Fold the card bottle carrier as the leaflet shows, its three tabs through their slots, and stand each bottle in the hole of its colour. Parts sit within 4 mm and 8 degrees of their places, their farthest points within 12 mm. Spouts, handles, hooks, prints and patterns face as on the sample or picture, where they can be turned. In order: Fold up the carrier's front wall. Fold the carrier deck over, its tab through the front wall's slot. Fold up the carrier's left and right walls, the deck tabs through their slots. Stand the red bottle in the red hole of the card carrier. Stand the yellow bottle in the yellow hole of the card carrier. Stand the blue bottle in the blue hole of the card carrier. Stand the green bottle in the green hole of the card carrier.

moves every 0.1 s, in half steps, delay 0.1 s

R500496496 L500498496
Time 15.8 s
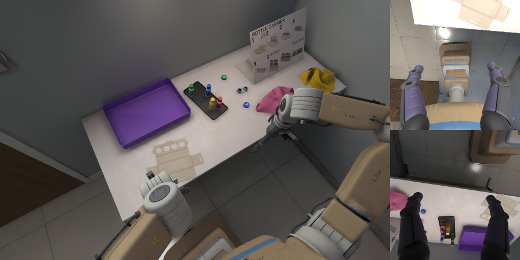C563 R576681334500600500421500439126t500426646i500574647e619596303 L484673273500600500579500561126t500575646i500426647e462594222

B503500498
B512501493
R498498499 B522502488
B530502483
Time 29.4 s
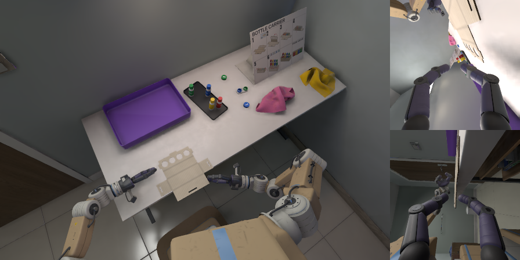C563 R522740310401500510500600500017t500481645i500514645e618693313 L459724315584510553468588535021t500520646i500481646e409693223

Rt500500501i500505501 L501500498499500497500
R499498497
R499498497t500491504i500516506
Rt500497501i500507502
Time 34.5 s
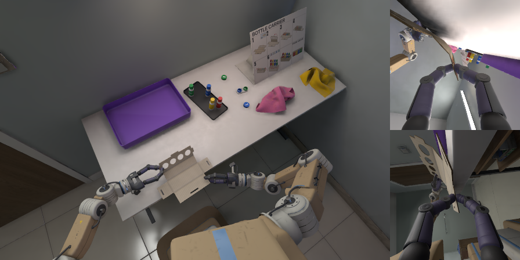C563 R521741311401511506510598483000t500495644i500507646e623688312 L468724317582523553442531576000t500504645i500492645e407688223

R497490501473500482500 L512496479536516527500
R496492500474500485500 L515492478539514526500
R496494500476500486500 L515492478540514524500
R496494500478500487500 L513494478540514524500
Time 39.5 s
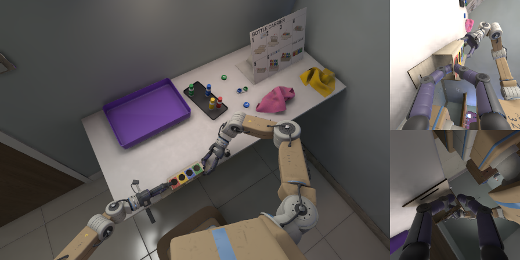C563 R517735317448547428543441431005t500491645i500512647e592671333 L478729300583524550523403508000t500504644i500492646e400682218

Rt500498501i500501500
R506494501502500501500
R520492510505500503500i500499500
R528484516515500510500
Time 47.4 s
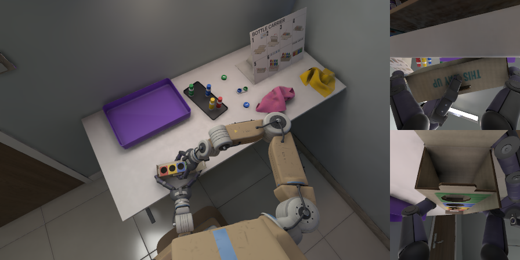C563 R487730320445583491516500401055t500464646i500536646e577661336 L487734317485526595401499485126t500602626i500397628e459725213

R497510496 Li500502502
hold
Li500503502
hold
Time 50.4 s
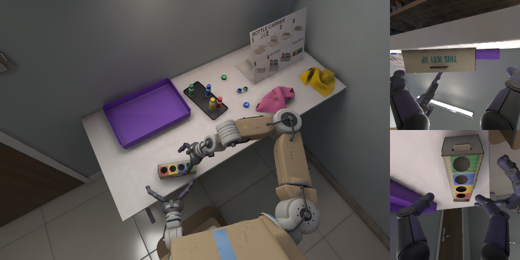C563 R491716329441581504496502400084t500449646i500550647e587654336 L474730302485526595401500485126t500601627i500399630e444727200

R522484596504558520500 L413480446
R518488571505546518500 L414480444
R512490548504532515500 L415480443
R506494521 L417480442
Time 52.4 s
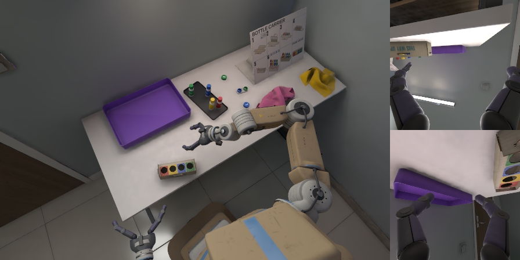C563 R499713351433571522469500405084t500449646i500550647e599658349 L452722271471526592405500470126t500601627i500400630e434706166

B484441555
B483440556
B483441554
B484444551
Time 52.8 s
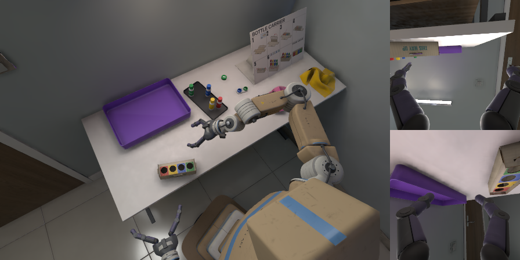C563 R503713355430571509487500401084t500449646i500550647e601658373 L472722267455526585412500453126t500601627i500400630e477706160

B486450546
B488458540
B490464534
B492473525
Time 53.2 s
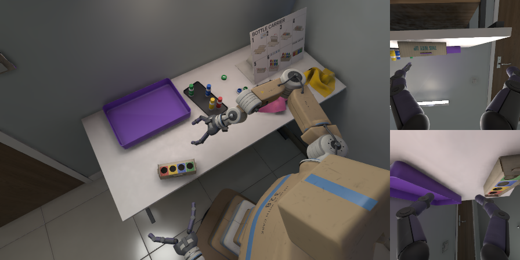C563 R505713358429571501499500400084t500449646i500550647e600658385 L484722267445526580418500443126t500601627i500400630e498706161

B495483515
hold
hold
hold
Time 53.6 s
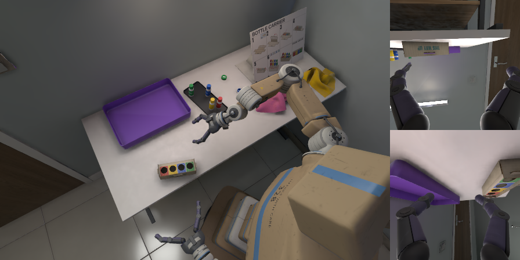C563 R506713359429571498502500400084t500449646i500550647e599658391 L488722267442526577420500440126t500601627i500400630e509706162

hold
hold
hold
hold
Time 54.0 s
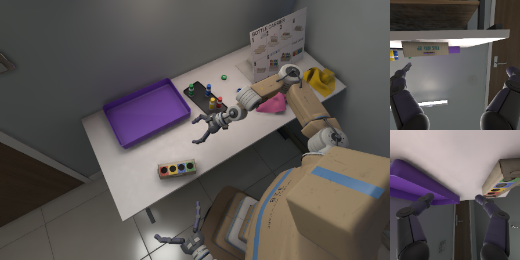C563 R506713359429571499502500400084t500449646i500550647e600658391 L488722267442526577420500440126t500601627i500400630e509706162

hold
R525492526t500512500i500488500
R553486555501500498500
R574482576500500496500i500488500
R584478588500500496500t500504500i500488500
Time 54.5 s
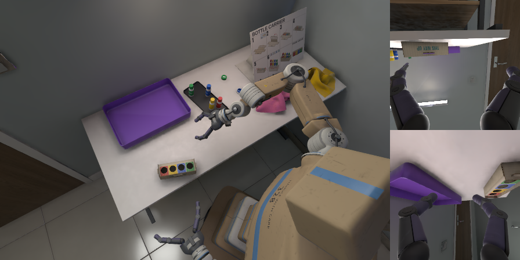C563 R513711366430571499502500400064t500460646i500540647e613657393 L488722267442526578420500440126t500601627i500400630e509706162

R587476591500500496500t500509500i500495500
R587478591501500494500t500504500i500495500
R588480594501500494500t500505500i500497500
R587482596500500496500i500495499
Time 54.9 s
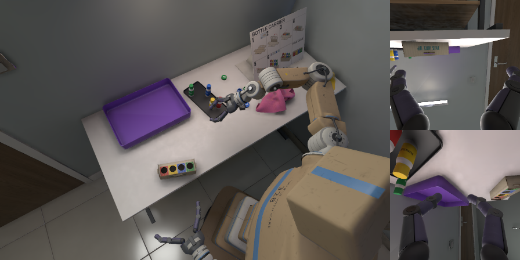C563 R531707387433574499502500400049t500466646i500532647e635656391 L488722267442526578420500440126t500601627i500400630e509706162

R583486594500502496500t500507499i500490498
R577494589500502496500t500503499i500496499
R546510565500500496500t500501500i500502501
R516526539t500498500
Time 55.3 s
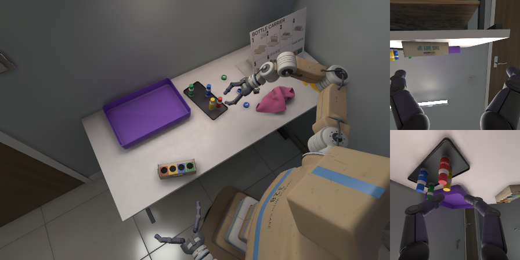C563 R548706407435576499502500400038t500471645i500525645e645656388 L488722267442526578420500440126t500601627i500400630e509706162

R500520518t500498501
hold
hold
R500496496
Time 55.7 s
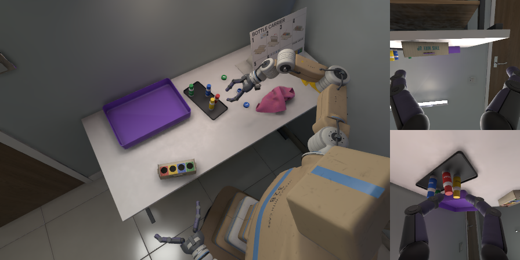C563 R549710411435576498502500400044t500469646i500529647e644657389 L488722267442526577420500440126t500601627i500400630e509706162

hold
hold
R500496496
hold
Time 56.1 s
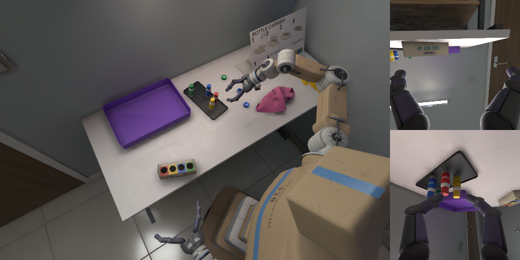C563 R549710411435576499502500400044t500469646i500529647e644657389 L488722267442526577420500440126t500601627i500400630e509706162

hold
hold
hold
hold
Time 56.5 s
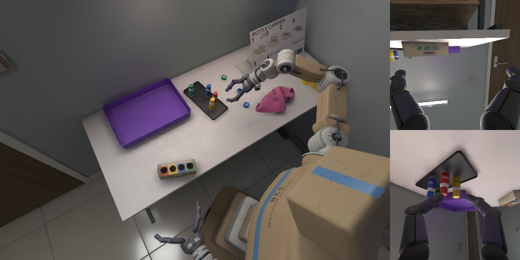C563 R549710410436576499502500400044t500469646i500529647e644657389 L488722267442526577420500440126t500601627i500400630e509706162

hold
R495496496500514500500
R489496495500528500500
R486496493500546500500
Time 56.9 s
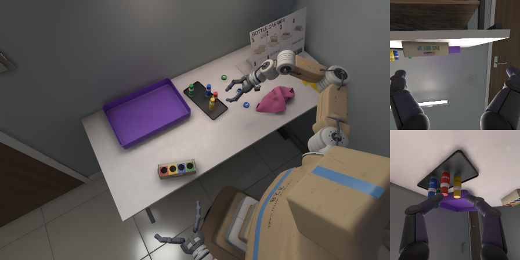C563 R548709410436576505491500400044t500469646i500529647e644657389 L488722267442526577420500440126t500601627i500400630e509706162

R481496493501558498500
R478498491501566498500e450492516 Le500500500
R477498493500566500500
R476494495502568501500
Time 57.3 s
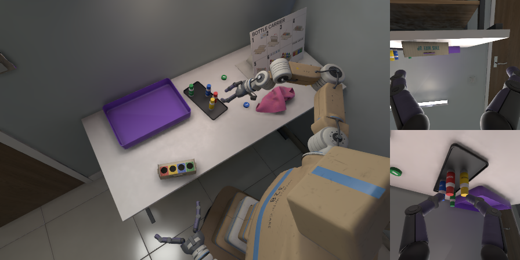C563 R543710410445577533448500414044t500469646i500529647e635655391 L488722267442526577420500440126t500601627i500400630e509706162

R477496493500566500500e378476514
R473498491500566500500e356442499
R474496494501566498500e355408478
R482492500503554499500e379414465
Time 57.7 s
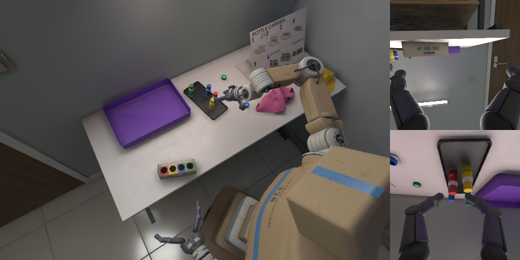C563 R538710409466577554415500447044t500469646i500529647e608644391 L488722267442526577420500440126t500601627i500400630e509706162

R490492502503540499500e413438464
R498496499500522500500
hold
hold
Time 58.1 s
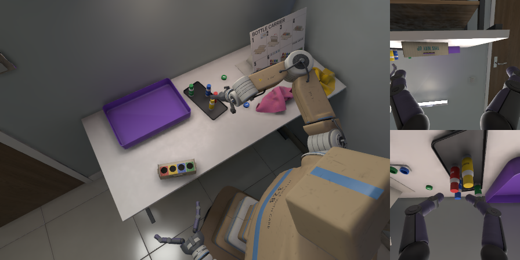C563 R537709410477576560407500464044t500469646i500530647e597636387 L488722267442526577420500440126t500601627i500400630e509707162

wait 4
R503498499
hold
hold
hold
R498516513t500506500i500495500e496504500
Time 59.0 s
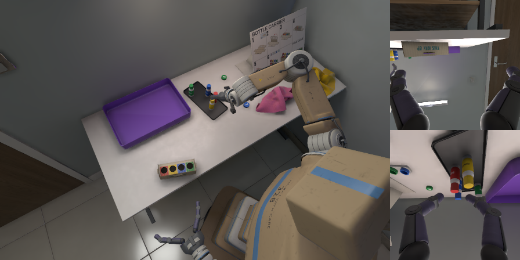C563 R537709410477577560407500464044t500469646i500530647e597636387 L488722267442526577420500440126t500601627i500400630e509706162

R494532526e493510501
R493534528t500506500i500495500e495512502
R493528523500500500500t500506500i500495500e496514503
R497520516t500506500i500495500e496514503
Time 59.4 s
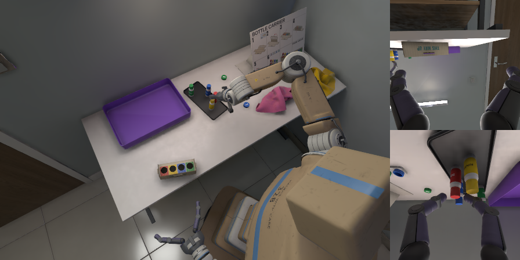C563 R535717416478577560406500465031t500477646i500524647e596639387 L488722267442526577420500440126t500601627i500400630e509706162

R499512511t500506500i500495500e498514504
R499506506t500506500i500495500
Rt500506500i500495500
Rt500503500i500499500
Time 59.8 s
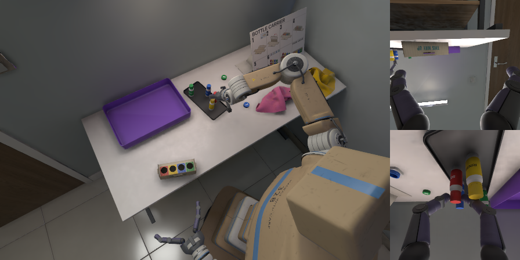C563 R535719418478577560406501465020t500483647i500519647e596641387 L488722267442526578420500440126t500601627i500400630e509706162

R501492498t500505498i500492497
R503464499500494500500t500509496i500484494
R503428499500490500500t500513494i500479491
R504402497500486500500
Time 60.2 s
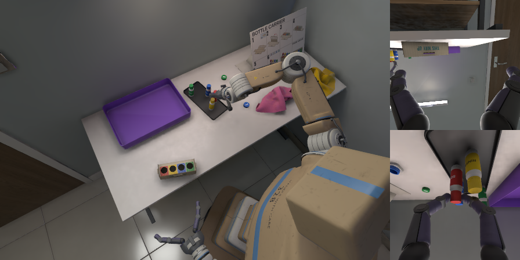C563 R535712418475577559408500461017t500485646i500518646e599637388 L488722267442526578420500440126t500601627i500400630e509706162

R496398489500482500500t500513494i500480492
R477418460500474500500e516452486
R456442427500466500500e494450477
R444470406500464500500e476464477
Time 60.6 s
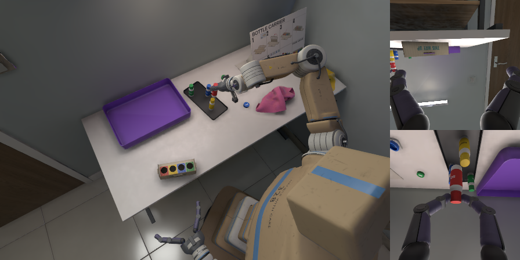C563 R529695409464577553417500444017t500485646i500518646e603628385 L488722267442526577420500440126t500601627i500400630e509706162

R437488393500462500500e461480479
R434496390500460500500e454488480
R436498391500462500500e451490478
R436496391497462501500e450492475
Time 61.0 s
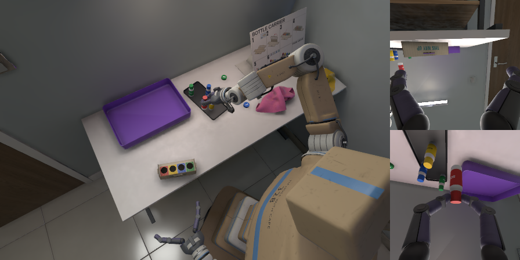C563 R515693386451577542436501423017t500485646i500518646e594624380 L487722267442526577420500440126t500601627i500400630e509706162

R434496390497460501500e450498475
R435496392500460500500e447508476
R436498395500462500500e447508472
R437496393499462502500e447506467
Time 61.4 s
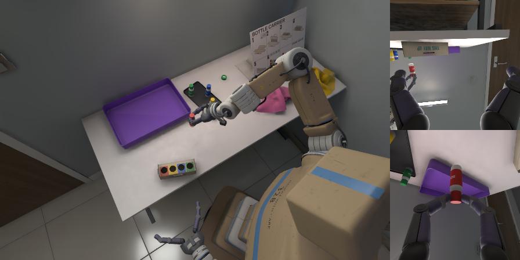C563 R502693365442577528458501409017t500485646i500518646e586623376 L488722267442526577420500440126t500601627i500400630e509706162

R435494392499462502500e450506466
R433496391497460501500e446508460
R435498392497462501500
R435496392499462502500
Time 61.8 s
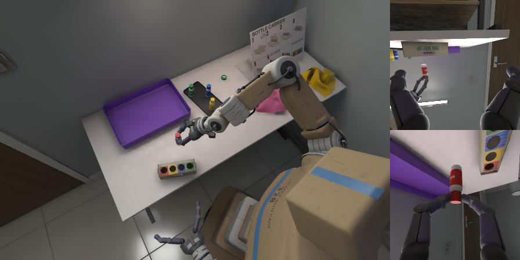C563 R485693338437577507488500401017t500485646i500518646e571625365 L487722267442526577420500440126t500601627i500400630e509706162

R438498399499462502500
R447516414499466502500
R458536435499470502500
R479550465499480502500e476534486
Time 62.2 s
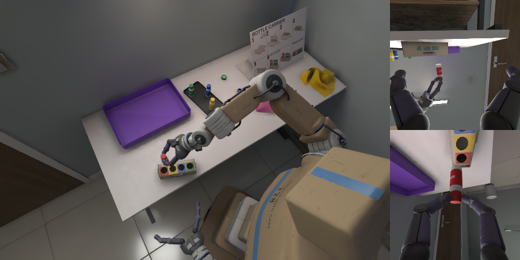C563 R473697318437577491514500401017t500485646i500518646e561630356 L487722267442526577420500440126t500601627i500400630e509706162

R495550491499490502500
R504528502
R505508504
R504500502
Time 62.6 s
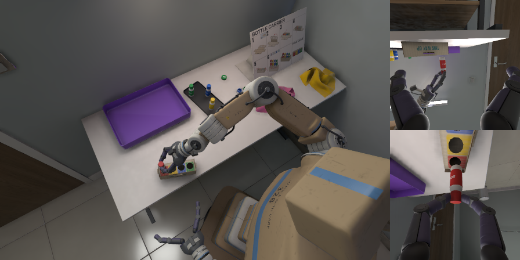C563 R472704317437577488518500402017t500485646i500518646e559634356 L487722267442526578420500440126t500601627i500400630e509707162

hold
R504500502
R504506506499500502500
R503514508
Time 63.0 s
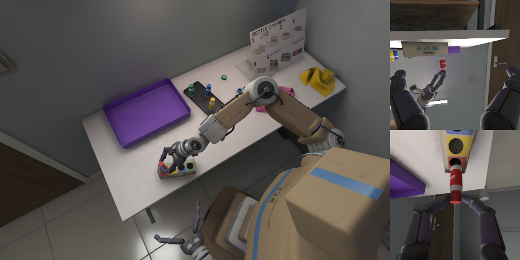C563 R472705317437576488518500402017t500485646i500518646e559635356 L487722267442526578420500440126t500601627i500400630e509707162

R504520506
R503520504499500502500
R504526502
R502530501
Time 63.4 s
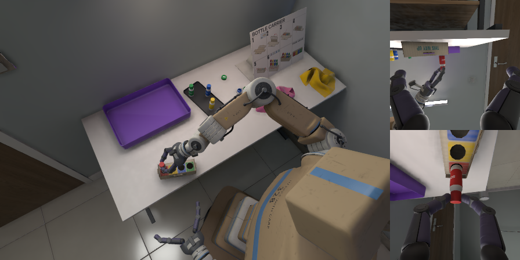C563 R472710318436576487518499402017t500485646i500518646e559637357 L487722267442526578420500440126t500601627i500400630e509707162

R502536501
R504538502
R504530502
R504518502
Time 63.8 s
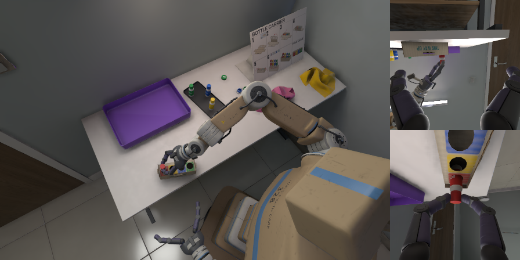C563 R472718318436576487518499402017t500485646i500518646e558644358 L487722267442526578420500440126t500601627i500400630e509707162

R504508500
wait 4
R502500501t500509496i500484494
Rt500503499i500494498
Rt500499500i500501500
